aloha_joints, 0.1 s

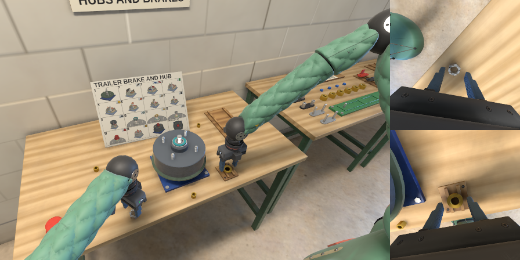R joints 137 8 -136 121 -53 43 73, 578 53 43, 0 0 -100, 6 -100 0, 56. L joints 117 87 -113 131 93 -92 -12, 524 467 47, 0 0 -100, 82 57 0, 46. Torso joints 495. Base. Camera 98 456 757, 68 -33 -66, -39 -92 6
[2.050, 1.522, -1.980, 2.289, 1.626, -1.606, -0.204, 0.42, 2.396, 0.139, -2.369, 2.104, -0.928, 0.753, 1.271, 0.51, 0.495, 0.000, 0.000, 0.000]

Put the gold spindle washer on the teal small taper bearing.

[2.050, 1.522, -1.980, 2.290, 1.626, -1.606, -0.204, 0.42, 2.385, 0.129, -2.380, 2.105, -0.943, 0.734, 1.281, 0.51, 0.495, 0.000, 0.000, 0.000]
